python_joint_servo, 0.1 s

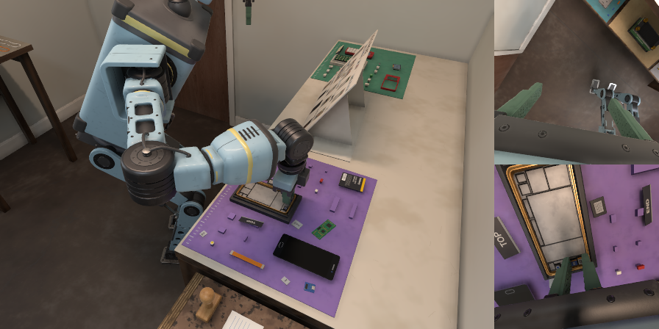R joints 121 82 -92 111 -88 82 56, 446 -436 35, 5 9 -99, 45 89 10, 18. L joints 48 103 7 123 113 -102 35, 345 429 208, 0 0 -100, 0 -100 0, 110. Torso joints 330. Base. Camera 332 -1022 689, 0 74 -68, 100 0 0
right.servo_j([2.120, 1.431, -1.609, 1.938, -1.540, 1.436, 0.976])
right.gripper.move(0.018)
left.servo_j([0.841, 1.795, 0.120, 2.150, 1.980, -1.777, 0.605])
left.gripper.move(0.110)
torso.move(0.330)
base.move(0.000, 0.000, 0.000)

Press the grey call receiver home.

right.servo_j([2.117, 1.431, -1.612, 1.940, -1.536, 1.435, 0.979])
left.servo_j([0.839, 1.797, 0.121, 2.150, 1.981, -1.775, 0.605])
